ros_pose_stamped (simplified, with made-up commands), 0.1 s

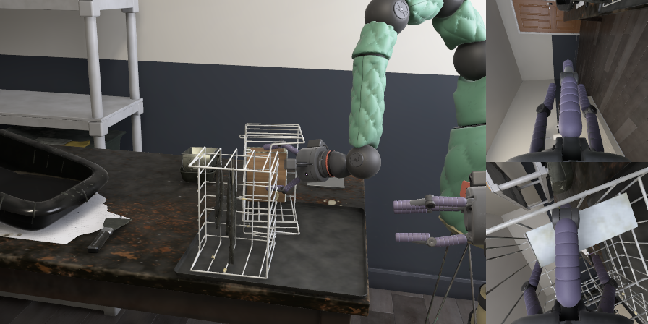R 537 -371 131, 36 -90 -26, -35 13 -93, 102. L 685 150 237, 67 -73 -16, -47 -24 -85, 45. Camera 1267 597 555, -52 -79 -32, -84 55 2
right_pose: {position: {x: 0.5369, y: -0.3712, z: 0.1308}, orientation: {x: -0.259, y: 0.751, z: -0.607, w: 0.031}}
right_gripper: {position: 0.1020}
left_pose: {position: {x: 0.6849, y: 0.1504, z: 0.2370}, orientation: {x: -0.452, y: 0.612, z: -0.645, w: 0.067}}
left_gripper: {position: 0.0450}

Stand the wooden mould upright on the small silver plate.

right_pose: {position: {x: 0.5441, y: -0.3628, z: 0.1302}, orientation: {x: -0.290, y: 0.750, z: -0.593, w: 0.043}}
left_pose: {position: {x: 0.6851, y: 0.1503, z: 0.2369}, orientation: {x: -0.452, y: 0.612, z: -0.645, w: 0.067}}
